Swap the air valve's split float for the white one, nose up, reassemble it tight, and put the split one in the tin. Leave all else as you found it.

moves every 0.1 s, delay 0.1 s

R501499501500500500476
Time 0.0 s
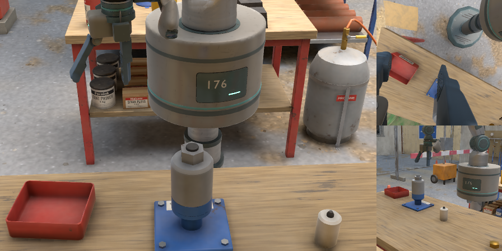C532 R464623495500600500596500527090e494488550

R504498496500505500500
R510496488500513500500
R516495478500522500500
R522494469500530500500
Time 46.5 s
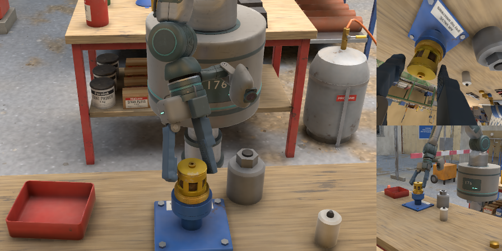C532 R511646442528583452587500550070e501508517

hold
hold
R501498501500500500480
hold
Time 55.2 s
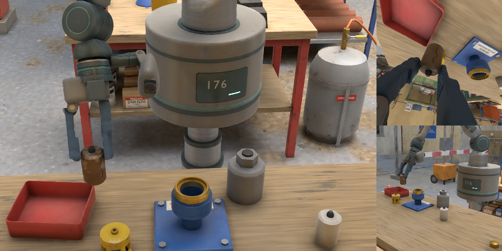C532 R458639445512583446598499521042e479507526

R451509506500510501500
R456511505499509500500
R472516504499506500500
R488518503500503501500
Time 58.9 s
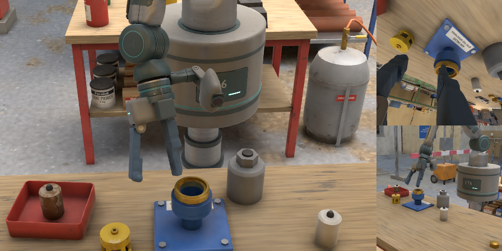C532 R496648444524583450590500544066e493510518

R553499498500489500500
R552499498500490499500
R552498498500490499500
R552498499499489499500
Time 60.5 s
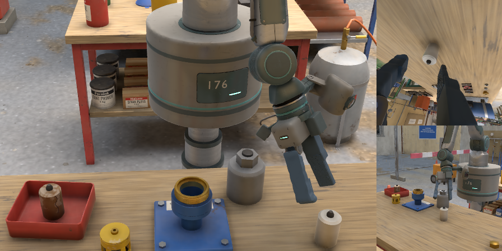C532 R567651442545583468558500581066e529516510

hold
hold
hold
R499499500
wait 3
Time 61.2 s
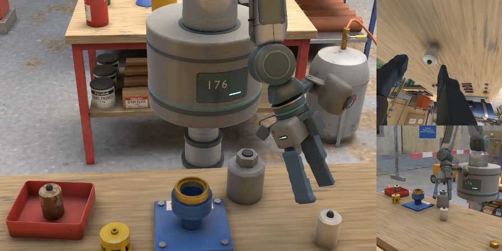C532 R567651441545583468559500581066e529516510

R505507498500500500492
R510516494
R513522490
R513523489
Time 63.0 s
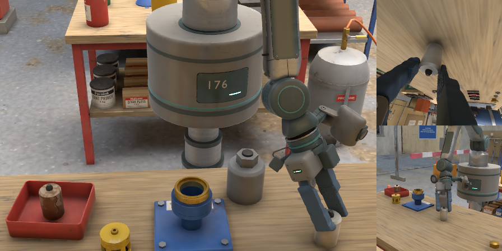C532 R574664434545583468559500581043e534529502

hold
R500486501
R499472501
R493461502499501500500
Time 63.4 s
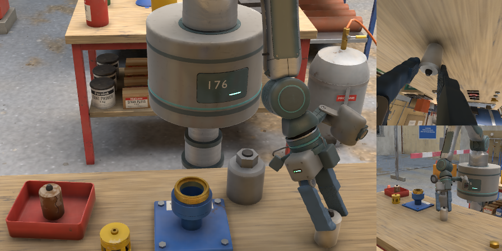C532 R574663434545583468559500581043e534528503

R485457503499503500500
R474459504500506500500
R465466506500508500500
R457476507500510500500
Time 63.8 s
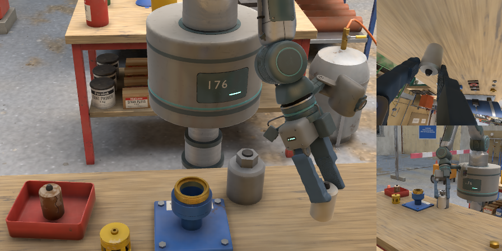C532 R568646435543583465562500578043e529515511

R453483507501511500500
R451487507501511500500
R451488507500511501500
R451488508500511501500
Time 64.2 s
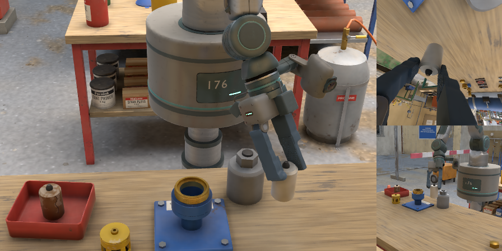C532 R548638437538583460574499568043e519507518

R451487508500511501500
R451487507500511500500
R451489507500511500500
R452491507500511501500
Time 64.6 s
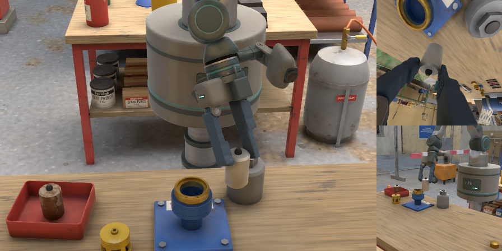C532 R527633439531583454584499555043e510502523

R457496507500510501500
R472506505500507501500
R488515503
R499512501
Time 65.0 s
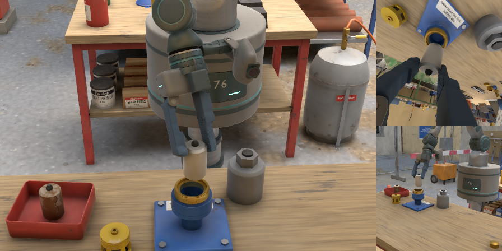C532 R509632441524583450590499543043e503500526

hold
R501498502500500500500
hold
hold
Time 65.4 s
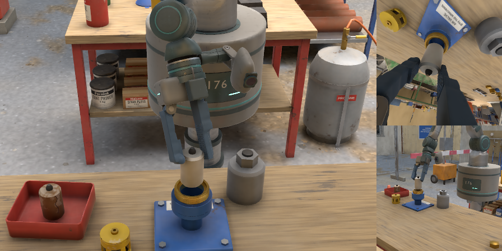C532 R508635441524583450591500542043e502502524

hold
R501499501
R502499501
hold
hold
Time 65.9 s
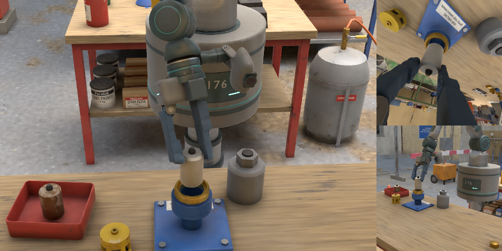C532 R508635441524583450591499542043e502502524

hold
R501507501
R501515501
R501521501
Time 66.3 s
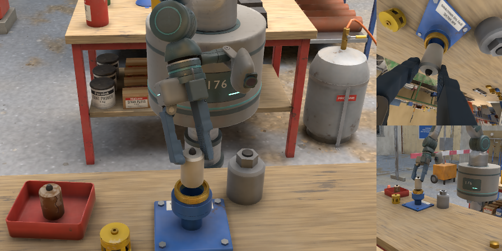C532 R508637441524583450591500542043e502503523

R501521502
R501519502
R501515502
R501508502
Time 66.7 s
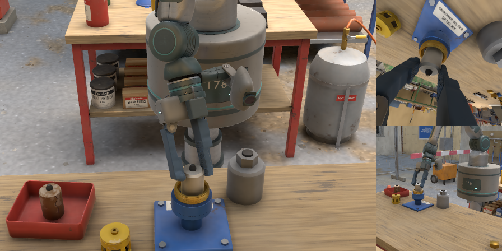C532 R508646440524583450591500542043e501509517

hold
hold
hold
R501499502500500500518
hold
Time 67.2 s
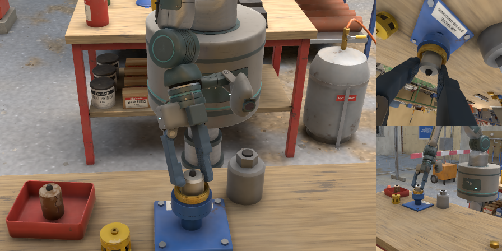C532 R508648440524583450591500542043e501510515

hold
hold
hold
hold
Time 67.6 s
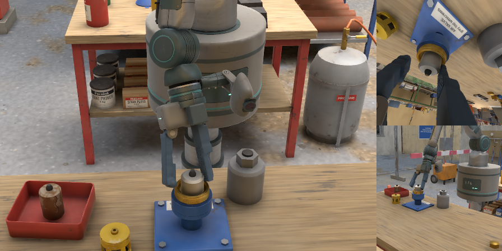C532 R509648441524583450591500542061e501510515

R501491501
R503479502
R499469501500500500517
R490466499500499500500
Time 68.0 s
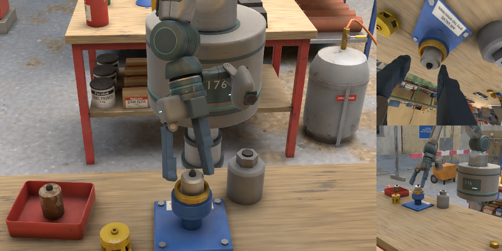C532 R509643441524583450591500542061e502508518

R477477496500497500500
R466498493500496500500
R458515492500495500500
R456520492499495500500
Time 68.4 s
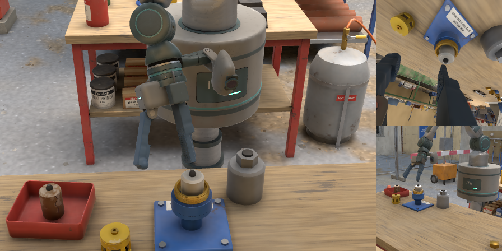C532 R498637438526583451589499546078e497504522

R456518493499495500500
R457518493499495500500
R460520493500496500500
R466523494500497501500
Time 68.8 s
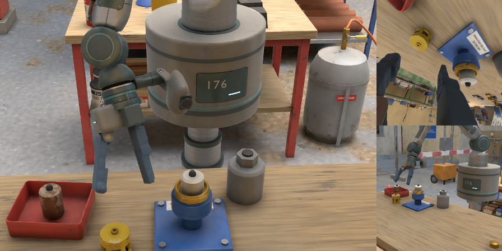C532 R479646434530583453585499553078e483515516

R477523496499498501500
R490522500
R498516501
R501506501
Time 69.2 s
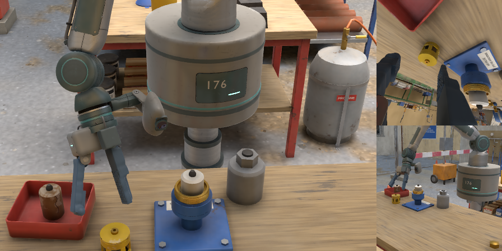C532 R470656433531583454583500556078e475525512

R501500501
hold
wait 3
R501497501
hold
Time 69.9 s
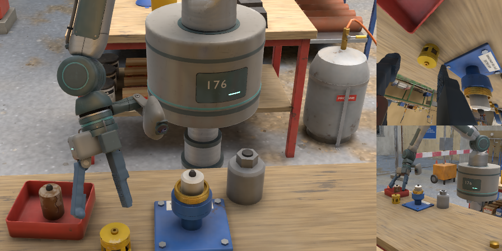C532 R470657432531583453583500555078e475526511

hold
hold
R503508497500500500492
R506517492
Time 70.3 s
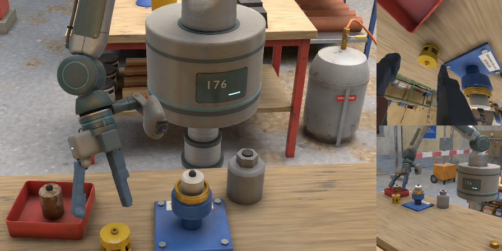C532 R470657432531583453583500555078e475526511

R508523488
R508523487
R508520489
R506515491
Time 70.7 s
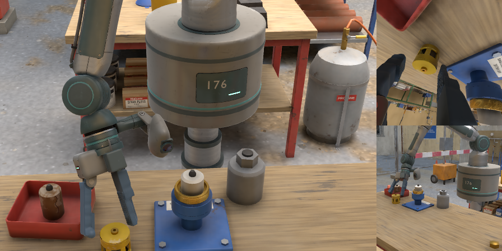C532 R473666427531583454583500555070e475534505

R502508494
R498502497
hold
hold
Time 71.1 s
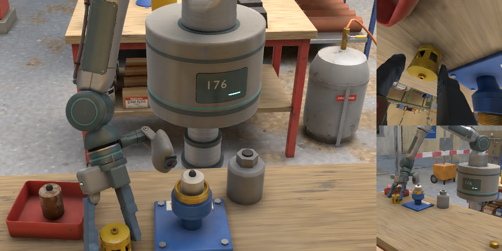C532 R474671424531583454583500555070e476539503

hold
R501499501500500500481
hold
hold
R500498502
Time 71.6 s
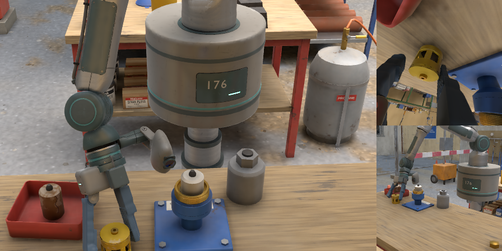C532 R474671424531583454583500555069e476539503

hold
hold
R501498501500500500493
R501498501500500500504
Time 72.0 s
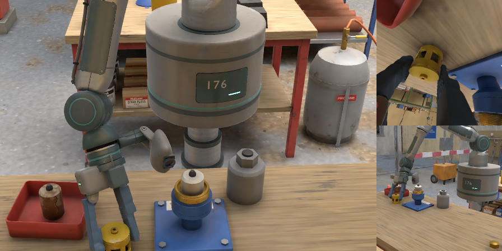C532 R474671424531583454583500555056e476539503

hold
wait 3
R501485501
R502469501
R505455503
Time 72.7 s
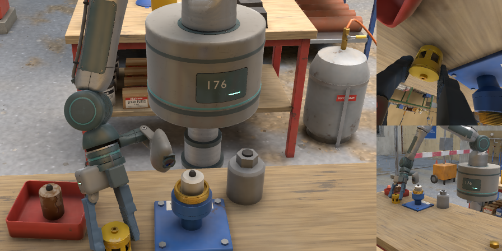C532 R474669424531583454583499555056e476538503

R509451505
R515450507500500500500
R522452511500501500500
R531457515
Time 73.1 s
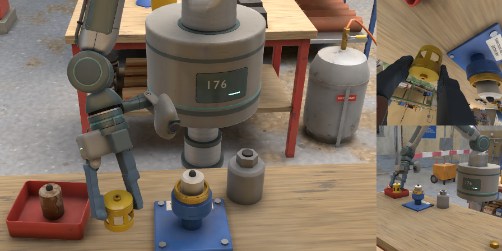C532 R477650426531583453584500555056e481523511

R538464518500501500500
R544471520500502500500
R546477521500502500500
R547481522500502499500
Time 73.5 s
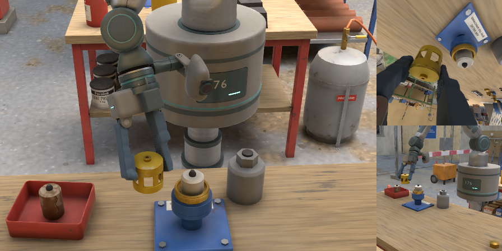C532 R492634433529583452585501553056e492507521

R543486521
R529500515501501500500
R514513508
R504514503
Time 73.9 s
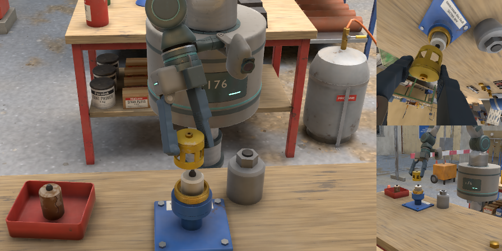C532 R509629441528583452586500550056e502500527

hold
hold
hold
R501506502
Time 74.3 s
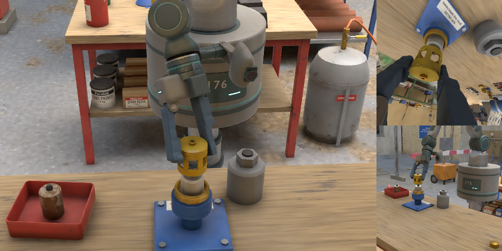C532 R510633441528583452586500550056e502501525

R501514502
R501519502
R501518502
R501516502
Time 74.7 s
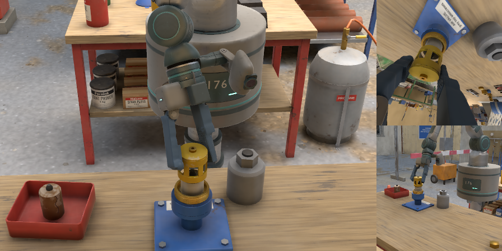C532 R510639441528583452586500550056e501504521

R500513502
R500509501
R501506501
R501504502500500500500
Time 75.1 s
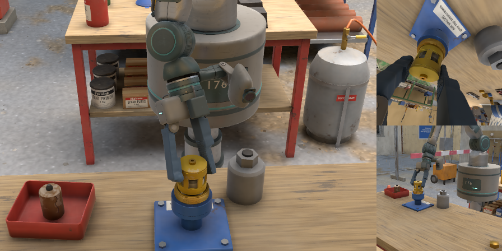C532 R510645441528583452586500550056e500508517

hold
hold
R501500502
R501496502
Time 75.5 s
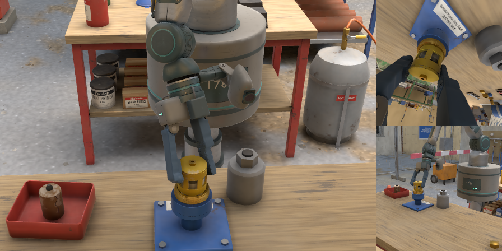C532 R510645441528583452586500550056e500509517

R501495501
R501496500
R501500500
R501503501
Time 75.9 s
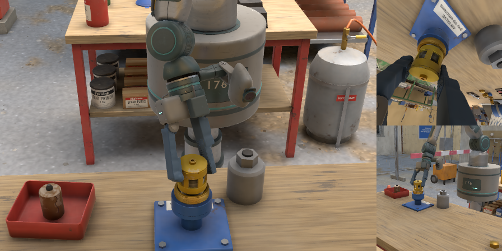C532 R510644441528583452586500550056e500508517

R501504502
R501503502
hold
hold
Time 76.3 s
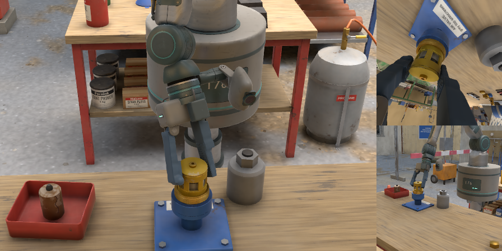C532 R510646441528583452586500550056e500509516

R500500501
hold
R501500501500500500517
hold
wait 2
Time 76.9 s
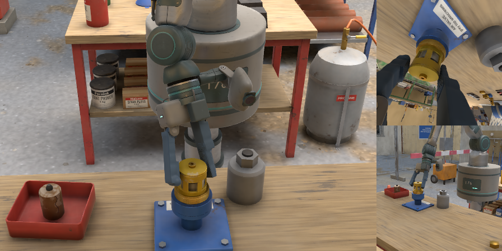C532 R510646441528583452586500550071e500509516

R501491502
R503478503
R505467506501498501489
R509465510502494503500
